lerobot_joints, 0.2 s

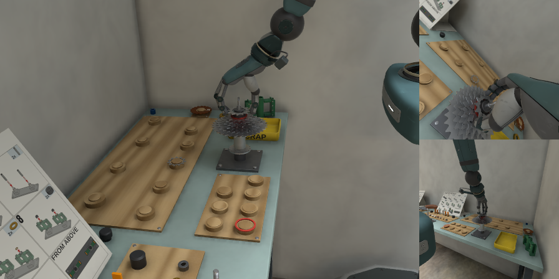R joints 1 17 138 -13 -4, 491 1 146, 0 -5 -100, 100 4 0, 53, tips 15 12 125, 24 80 125, 7 80 125. Torso joints 630. Base. Camera 329 951 533, 22 -87 -44, -97 -22 -5
{"j1.pos": 1.5, "j2.pos": 17.0, "j3.pos": 138.3, "j4.pos": -12.6, "j5.pos": -4.4, "grip.pos": 55, "thumb_x.pos": 15.3, "thumb_y.pos": 12.4, "thumb_z.pos": 124.6, "index_x.pos": 24.1, "index_y.pos": 79.9, "index_z.pos": 124.9, "middle_x.pos": 6.6, "middle_y.pos": 80.4, "middle_z.pos": 125.2, "t1.pos": 629.7, "forward.pos": 0.0, "left.pos": 0.0, "turn_left.pos": 0.0}

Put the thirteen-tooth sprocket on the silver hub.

{"j1.pos": 1.5, "j2.pos": 17.7, "j3.pos": 138.4, "j4.pos": -13.3, "j5.pos": -4.4, "grip.pos": 39, "thumb_x.pos": 15.3, "thumb_y.pos": 17.3, "thumb_z.pos": 124.5, "index_x.pos": 24.0, "index_y.pos": 78.2, "index_z.pos": 124.8, "middle_x.pos": 6.6, "middle_y.pos": 77.7, "middle_z.pos": 124.7, "t1.pos": 629.7, "forward.pos": 0.1, "left.pos": 0.0, "turn_left.pos": 0.0}
